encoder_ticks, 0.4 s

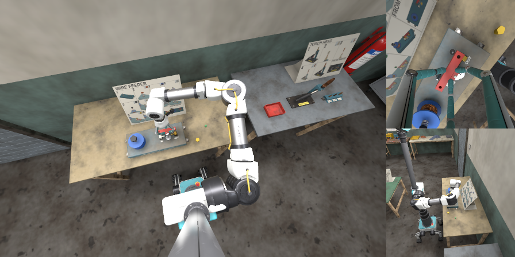R joints 113 14 -106 94 -74 77 76, 470 78 108, 0 0 -100, -100 0 0, 27, tips 0 -20 198, 17 10 199, -17 10 199. Torso joints 277. Base. Camera 119 -17 975, 35 -8 -93, -24 -97 0
3336,2208,837,3123,1207,2929,2915,27,0,-20,198,17,10,199,-17,10,199,277,0,0,2048

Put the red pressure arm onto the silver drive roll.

3329,2208,837,3109,1210,2931,2901,12,0,-6,194,-4,-2,192,3,0,191,277,0,0,2048
